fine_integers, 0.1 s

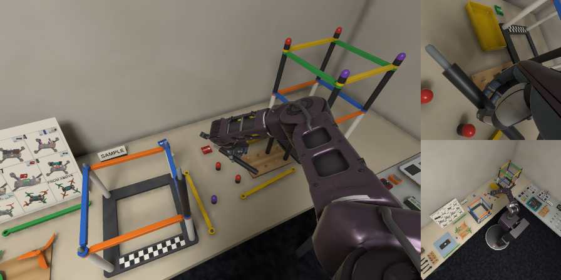R 536 -308 860, -20 1 -98, 47 -88 -10, 15, tips 13 24 104, 20 52 106, 5 52 105, -8 35 48, -18 34 43. Base. Head -23 47. Camera 125 -34 1480, 63 -26 -73, -39 -92 0
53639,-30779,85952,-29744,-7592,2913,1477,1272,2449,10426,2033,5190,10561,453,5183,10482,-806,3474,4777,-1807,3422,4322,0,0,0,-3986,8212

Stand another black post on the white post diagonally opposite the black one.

53263,-30604,86259,-29651,-7861,2696,23,1460,3972,9939,1919,4370,10247,441,4498,10204,-813,3484,4764,-1793,3474,4335,1,4,0,-3986,8232
